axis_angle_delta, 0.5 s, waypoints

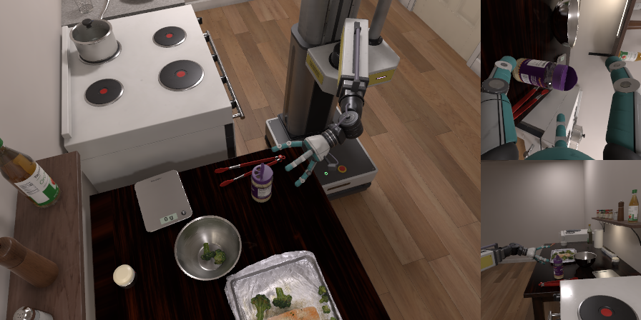R 498 -455 926, 15 -92 -36, -44 -38 81, 142, tips 0 -82 147, 71 41 147, -71 41 147. Camera 1063 -761 1868, -56 14 -82, 29 96 -3

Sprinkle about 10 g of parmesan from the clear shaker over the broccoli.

position: 0.0 0.0 -1.2; rotation: -0.99 -0.10 -0.05 0.2
